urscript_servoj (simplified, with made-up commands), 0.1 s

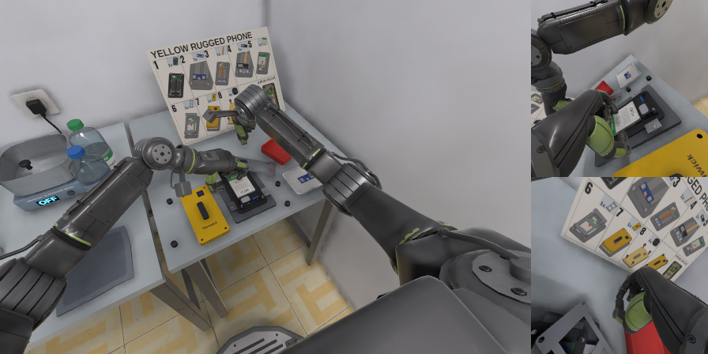R joints 53 18 -35 71 21 -78 31, 659 -189 45, -1 -1 -100, 100 -10 -1, 0, tips 17 40 106, 20 51 108, 7 44 68, -10 41 61, -22 40 55. L joints 58 11 -62 76 81 -58 -36, 501 -104 43, 2 -21 -98, -10 97 -21, 21, tips 17 -22 107, 17 -72 108, 7 -44 74, -10 -40 66, -21 -39 59. Torso joints 361. Base. Head -23 49. Camera 96 -31 537, 60 -26 -76, -39 -92 0
right: servoj([0.9291, 0.3140, -0.6177, 1.2441, 0.3702, -1.3622, 0.5379])
right: rq_move(255)
right: set_thumb([0.017, 0.040, 0.106])
right: set_index([0.020, 0.051, 0.108])
right: set_middle([0.007, 0.044, 0.068])
right: set_ring([-0.010, 0.041, 0.061])
right: set_little([-0.022, 0.040, 0.055])
left: servoj([1.0188, 0.1978, -1.0771, 1.3262, 1.4179, -1.0179, -0.6296])
left: rq_move(199)
left: set_thumb([0.017, -0.022, 0.107])
left: set_index([0.017, -0.072, 0.108])
left: set_middle([0.007, -0.044, 0.074])
left: set_ring([-0.010, -0.040, 0.066])
left: set_little([-0.021, -0.039, 0.059])
set_torso([0.361])
set_base([0.000, 0.000, 0.0000])
set_head([-0.4033, 0.8541])

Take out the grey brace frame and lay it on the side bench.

right: servoj([0.9281, 0.3168, -0.6165, 1.2490, 0.3771, -1.3630, 0.5297])
right: set_thumb([0.018, 0.042, 0.105])
right: set_index([0.020, 0.049, 0.106])
right: set_middle([0.007, 0.044, 0.069])
right: set_ring([-0.010, 0.042, 0.061])
right: set_little([-0.021, 0.040, 0.055])
left: set_middle([0.007, -0.044, 0.073])
set_base([0.000, 0.000, 0.0003])
